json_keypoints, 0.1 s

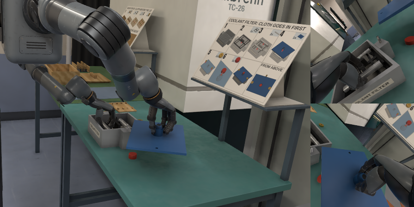R 449 -240 955, 1 0 -100, 97 26 1, 27, tips 17 22 124, 25 67 125, 6 65 125, -14 59 121. L 364 66 857, 13 0 -99, -99 0 -13, 15, tips 16 -30 124, 25 -61 125, 6 -61 124, -14 -60 120. Base. Camera -104 -1200 1366, 46 84 -28, 89 -45 10
{"right": {"points": [448.1, -239.9, 1075.1, 426.3, -246.1, 955.0, 471.6, -233.9, 955.3], "thumb": [16.9, 22.3, 123.6], "index": [25.3, 66.8, 125.1], "middle": [5.6, 64.7, 124.8], "ring": [-13.7, 59.2, 121.3]}, "left": {"points": [348.1, 66.9, 976.0, 346.7, 66.5, 854.7, 381.0, 66.4, 859.3], "thumb": [16.2, -30.1, 123.5], "index": [24.8, -61.2, 124.5], "middle": [5.6, -61.3, 124.0], "ring": [-13.7, -59.7, 119.6]}, "base": [0.0, 0.0, 0.000]}

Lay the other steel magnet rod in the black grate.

{"right": {"points": [448.6, -239.6, 1076.3, 433.8, -243.9, 956.2, 465.1, -235.5, 956.4], "thumb": [21.1, 54.2, 112.6], "index": [23.3, 43.0, 116.1], "middle": [5.6, 55.3, 121.0], "ring": [-13.2, 59.2, 121.3]}, "left": {"points": [348.4, 67.1, 978.4, 353.5, 66.5, 858.1, 373.6, 66.5, 860.7], "thumb": [18.4, -50.9, 116.6], "index": [23.8, -50.1, 120.6], "middle": [5.6, -58.5, 122.9], "ring": [-13.7, -57.1, 119.0]}}
